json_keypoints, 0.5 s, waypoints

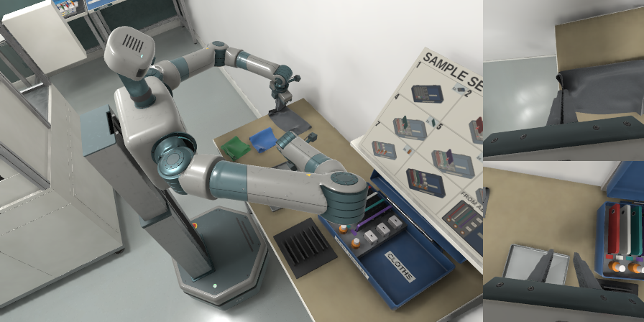R 500 -224 102, 31 0 -95, 1 -100 0, 51. L 623 281 34, -1 30 -95, 10 -95 -30, 2. Base. Camera 135 -803 1078, 12 63 -77, 90 -40 -18
{"right": {"points": [462.3, -223.9, 216.3, 499.3, -188.6, 102.1, 500.0, -259.4, 102.4]}, "left": {"points": [624.3, 245.3, 148.5, 624.3, 270.4, 30.6, 622.1, 291.5, 37.2]}, "base": [0.0, 0.0, 0.000]}

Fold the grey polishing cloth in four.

{"right": {"points": [462.3, -223.8, 216.3, 499.3, -188.5, 102.1, 500.0, -259.3, 102.4]}, "left": {"points": [627.7, 208.8, 135.8, 624.7, 264.6, 29.1, 623.4, 281.4, 39.8]}}
